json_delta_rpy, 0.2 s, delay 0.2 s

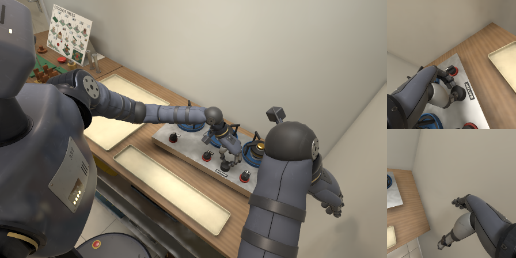R 607 -59 432, 0 0 -100, 100 0 0, 96, tips 15 -12 123, 21 106 124, 4 106 125, -13 107 122, -28 104 102. L 568 279 111, -1 0 -100, -88 48 1, 14, tips 16 -34 123, 23 -63 124, 7 -64 124, -10 -40 65, -21 -39 58. Base. Camera 323 -285 871, 10 70 -71, 99 -6 9

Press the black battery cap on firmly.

{"left": {"position": {"x": 6.9, "y": -2.6, "z": -0.2}, "grip": 0.26}}
